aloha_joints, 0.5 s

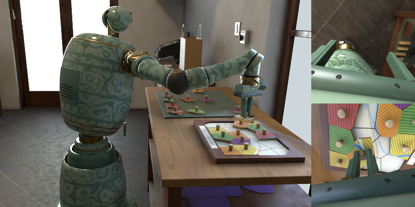R joints 125 110 -89 81 132 -135 127, 273 -709 890, 0 1 -100, -96 29 0, 14. L joints 0 -1 3 105 34 -107 71, 348 255 491, -1 0 -100, 65 -76 0, 110. Torso joints 171. Base. Camera -758 -1239 1243, 68 68 -28, 71 -70 2
[0.006, -0.015, 0.057, 1.826, 0.601, -1.869, 1.237, 1.00, 2.184, 1.926, -1.561, 1.417, 2.300, -2.360, 2.215, 0.13, 0.171, 0.000, 0.000, 0.000]

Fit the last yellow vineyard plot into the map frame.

[0.006, -0.015, 0.057, 1.825, 0.601, -1.869, 1.237, 1.00, 2.163, 1.898, -1.537, 1.114, 2.162, -2.272, 2.186, 0.00, 0.171, 0.000, 0.000, 0.000]
